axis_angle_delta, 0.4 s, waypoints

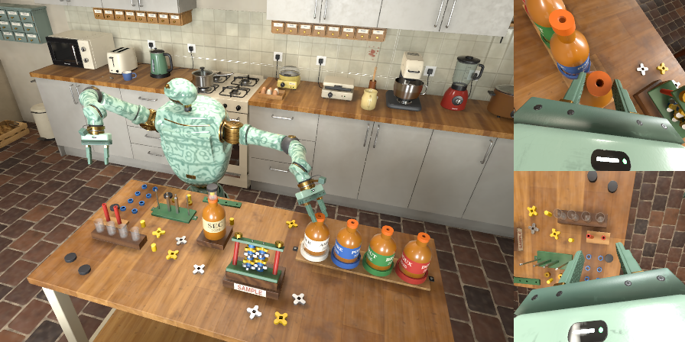R 578 -209 319, 37 10 -92, 31 -95 2, 58. L 522 747 207, 44 52 -73, 76 -65 0, 48. Base. Camera 1613 782 1106, -81 -22 -54, -28 96 2

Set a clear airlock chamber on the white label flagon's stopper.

right position: 0.0 -0.1 -0.1
left position: 0.0 -0.1 0.6; rotation: -0.18 0.97 0.17 0.2; gripper: 5.8
base: 0.0 0.0 0.0
